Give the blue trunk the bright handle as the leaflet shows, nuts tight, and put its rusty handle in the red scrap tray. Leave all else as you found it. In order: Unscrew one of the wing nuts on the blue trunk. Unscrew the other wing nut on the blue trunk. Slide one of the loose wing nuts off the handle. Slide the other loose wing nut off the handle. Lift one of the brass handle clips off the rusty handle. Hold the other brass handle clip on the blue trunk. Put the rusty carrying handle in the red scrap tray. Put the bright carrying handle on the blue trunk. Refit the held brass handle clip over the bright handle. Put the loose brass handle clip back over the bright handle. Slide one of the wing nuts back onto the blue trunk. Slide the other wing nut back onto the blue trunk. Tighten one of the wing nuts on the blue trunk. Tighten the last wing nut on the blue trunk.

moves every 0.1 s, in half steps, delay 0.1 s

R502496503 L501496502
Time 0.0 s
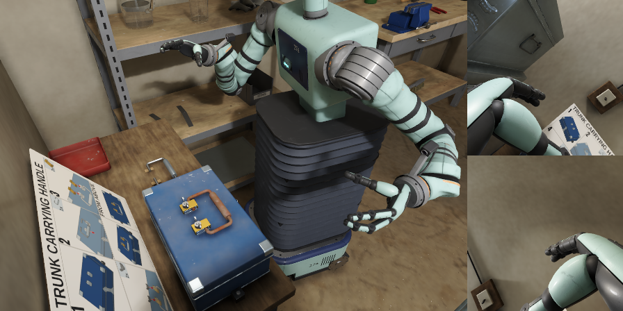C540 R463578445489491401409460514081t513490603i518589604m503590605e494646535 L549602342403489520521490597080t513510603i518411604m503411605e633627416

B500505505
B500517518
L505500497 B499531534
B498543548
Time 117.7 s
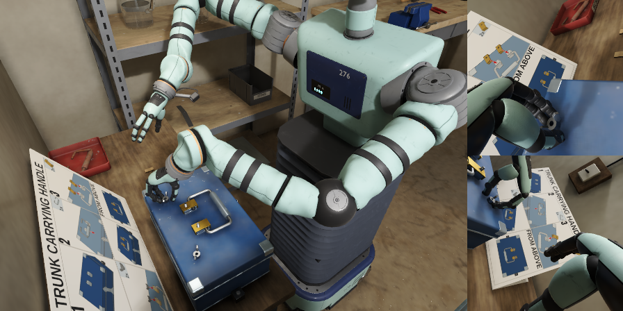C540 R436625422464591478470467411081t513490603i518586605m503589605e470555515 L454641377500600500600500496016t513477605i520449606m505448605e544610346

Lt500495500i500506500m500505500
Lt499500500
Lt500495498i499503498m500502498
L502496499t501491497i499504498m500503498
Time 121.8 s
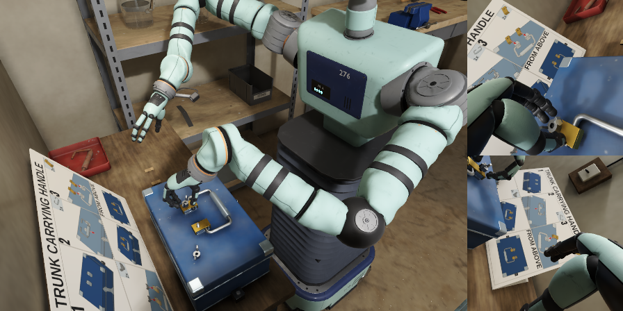C540 R436625422464591478470467410081t513490603i518586605m503589605e470555515 L467636369500600500600500507024t513481605i521445606m506444605e554612336

Lt500497500
hold
L504494500
L505478497
L506462490
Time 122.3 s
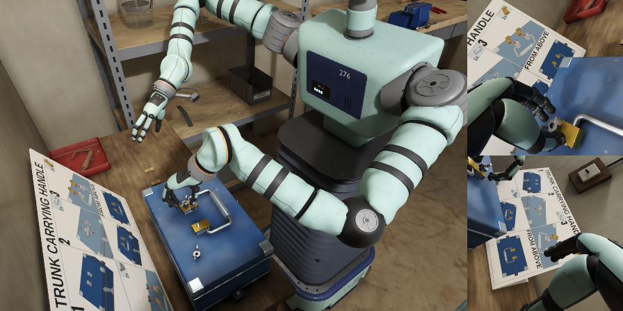C540 R436625422464591478470467411081t513490603i518586605m503589605e470555515 L467636369500600500600500507023t513479605i521442606m506443605e554612336

L514468464498504501500
L524482437500510500500
L529492418500512500500
L531498410500512500500
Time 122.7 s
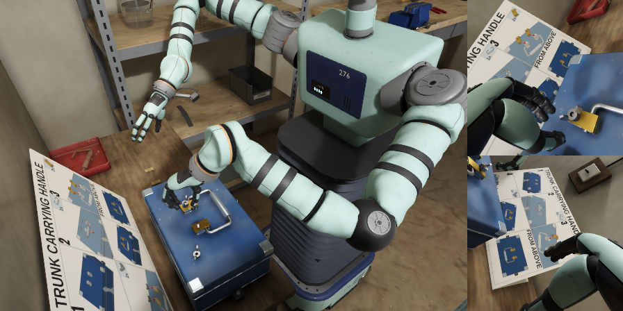C540 R436625422464591478470467411081t513490603i518586605m503589605e470555515 L469631363500600500600500505023t513479605i521442606m506443605e557609331

L529508416500510500500
L526516429500508500500
L520520447499506498500
L514520464
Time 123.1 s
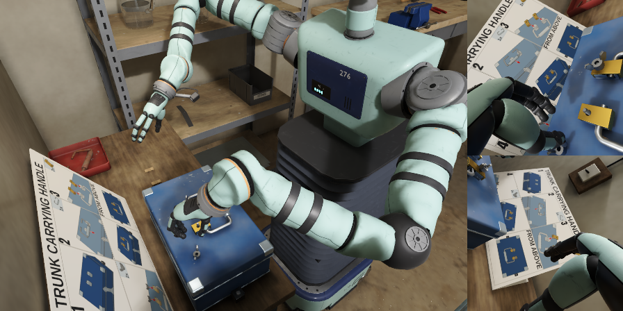C540 R437625422464591478470467410081t513490603i518586605m503589605e470555515 L476632343499600500600501495023t513479605i521442606m506443605e568609324

L508512482
hold
hold
hold
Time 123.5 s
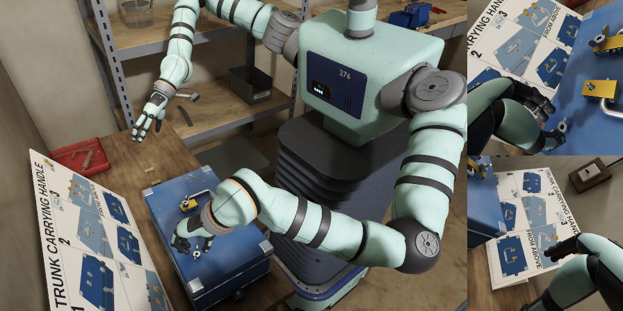C540 R437625422464591478470467410081t513490603i518586605m503589605e470555515 L477636338500600500600500494023t513479605i521442606m506443605e570610323

hold
hold
L502496503
hold
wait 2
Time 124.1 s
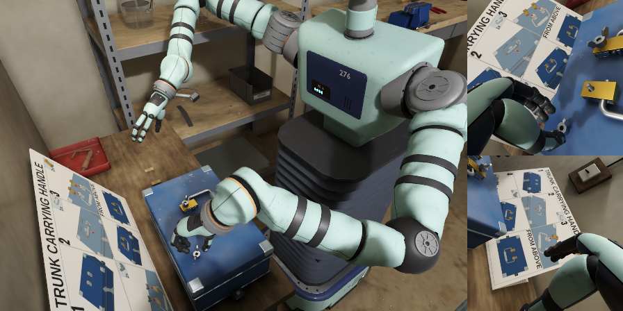C540 R437625422464591478470467410081t513490603i518586605m503589605e470555515 L477636338500600500600500494023t513479605i521442606m506443605e570610323

L500508500501502502500
L502520499
L503522501500502500500
L503520501
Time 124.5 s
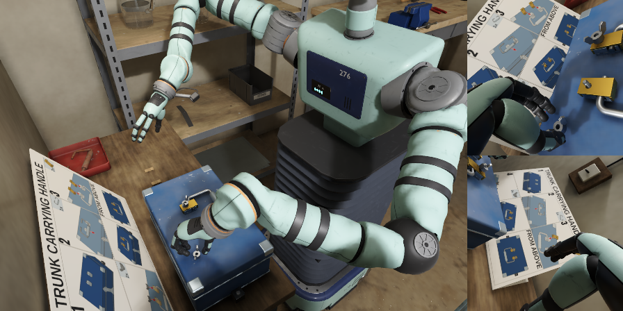C540 R437625422464591478470467410081t513490603i518586605m503589605e470555515 L477639338500600500600500493023t513479605i521442606m506443605e571611323

L503510501500502500500
hold
hold
Lt500496500i499505500m500503500
Lt500494500i499507500m500505500
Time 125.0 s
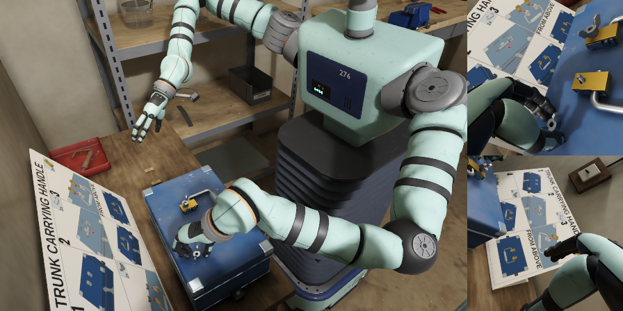C540 R437625422464591478470467410081t513490603i518586605m503589605e470555515 L477641338500600500600500492023t513479605i521442606m506443605e571613324

Lt500494500i500507500m500505500
Lt500494500i500508500m500506500
Lt500494500i500507500m500506500
Lt500498500i500508499m500506500
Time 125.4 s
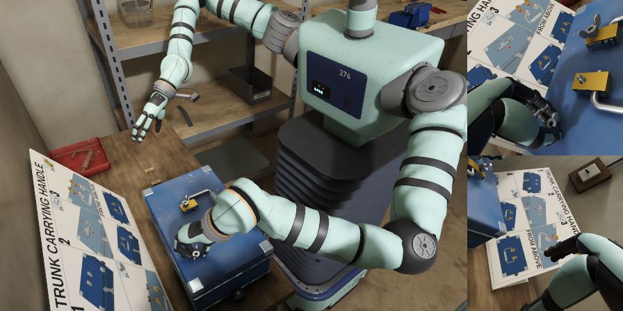C540 R437625422464591478470467410081t513490603i518586605m503589605e470555515 L477641338500600500600500492011t513473605i520449606m506448606e571613324

Lt500495498i499504498m499502499
Lt501490497i499504498m499502498
Lt501491497i499501499
L502486499t501493498
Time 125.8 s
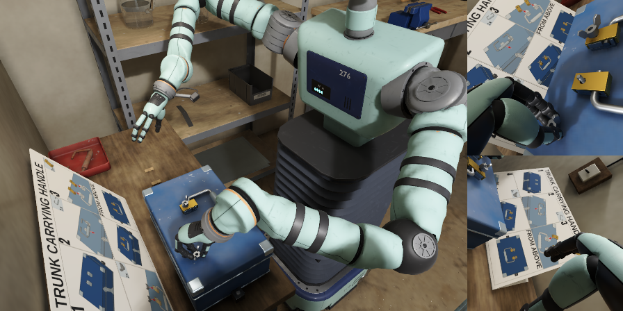C540 R437625422464591478470467410081t513490603i518586605m503589605e470555515 L477641338500600500600500492008t513472605i520453606m505450606e571613324

L503474501t500495498
L503464505
L502464511
L500472528500494500500
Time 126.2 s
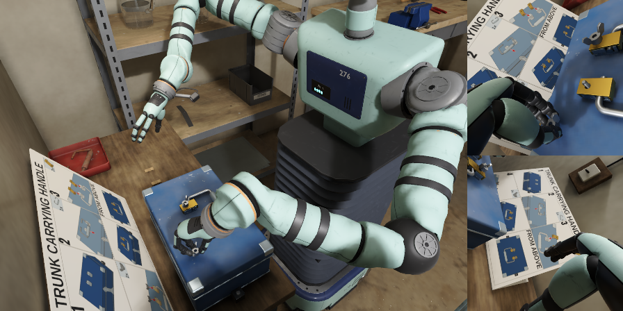C540 R436625422464591478470467410081t513490603i518586605m503589605e470555515 L477638338500600500600500492007t513471605i520452606m505449606e570611323

L500484544500486500500
L501494553500484500500
L500498556500486500500t500494498
L501500546500488500500t500493498i499504498m500504498
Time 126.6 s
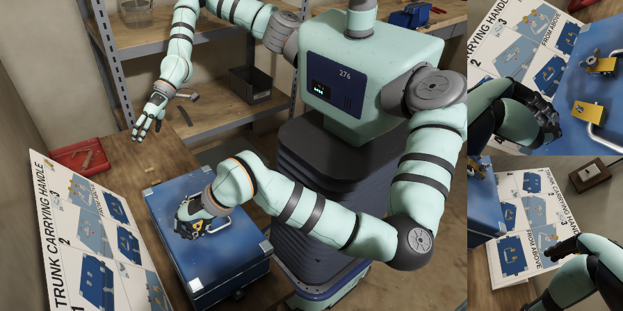C540 R437625422464591478470467410081t513490603i518586605m503589605e470555515 L477633347500600500600500500007t513471604i520452606m505450606e567609324

L500500532501492502500
L503498517
Lt501494499i499502500
Lt501495499m500503499
